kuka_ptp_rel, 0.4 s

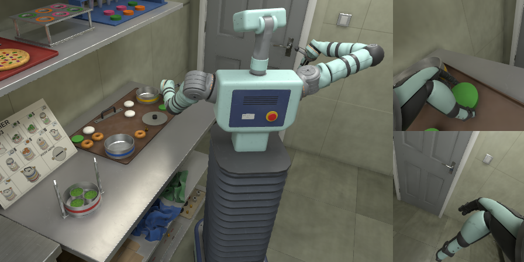R joints 103 103 -105 123 -134 63 -98, 458 -384 1168, 22 27 -94, 77 -63 0, 81, tips 13 -10 103, 18 89 104, 3 90 105. L joints 37 20 4 51 25 -52 60, 642 351 877, 26 -31 -91, -77 -64 0, 37, tips 13 -5 105, 13 -73 105, 6 -37 57. Torso joints 360. Base. Camera -1141 365 1884, 81 -9 -57, -9 -100 4

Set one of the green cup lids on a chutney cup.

L: PTP_REL {A1 -0.42, A2 0.02, A3 0.56, A4 2.58, A5 0.52, A6 -2.62, A7 0.70}
L: GRIP(21.7)
L: SET_middle({middle_x 0.0, middle_y -0.1, middle_z -2.8})
